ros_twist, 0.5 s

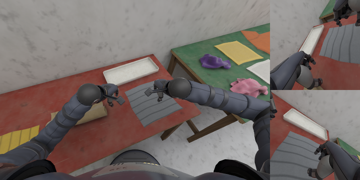R 446 -122 912, 0 0 -100, 99 17 0, 32, tips 15 14 124, 15 80 126, 6 43 75, -10 40 66, -21 39 60. L 417 108 911, 0 0 -100, -96 27 1, 32, tips 15 -14 125, 15 -79 126, 7 -44 74, -10 -40 66, -21 -39 60. Base. Head 0 54. Camera 123 -2 1407, 58 0 -81, 0 -100 0

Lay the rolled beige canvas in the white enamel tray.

right_twist: {linear: {x: 0.000, y: 0.002, z: 0.000}, angular: {x: 0.00, y: 0.00, z: 0.00}}
right_gripper: {position: 0.032}
right_thumb: {thumb_x: 0.000, thumb_y: 0.000, thumb_z: 0.000}
right_index: {index_x: 0.000, index_y: 0.000, index_z: 0.000}
right_middle: {middle_x: 0.000, middle_y: 0.000, middle_z: 0.000}
right_ring: {ring_x: 0.000, ring_y: 0.000, ring_z: 0.000}
right_little: {little_x: 0.000, little_y: 0.000, little_z: 0.000}
left_twist: {linear: {x: -0.002, y: 0.002, z: 0.000}, angular: {x: 0.00, y: 0.00, z: 0.00}}
left_gripper: {position: 0.032}
left_thumb: {thumb_x: 0.000, thumb_y: 0.000, thumb_z: 0.000}
left_index: {index_x: 0.000, index_y: 0.000, index_z: 0.000}
left_middle: {middle_x: 0.000, middle_y: 0.000, middle_z: 0.000}
left_ring: {ring_x: 0.000, ring_y: 0.000, ring_z: 0.000}
left_little: {little_x: 0.000, little_y: 0.000, little_z: 0.000}
cmd_vel: {linear: {x: 0.000, y: 0.000}, angular: {z: 0.471}}
head: {pan: 0.00, tilt: 0.00}
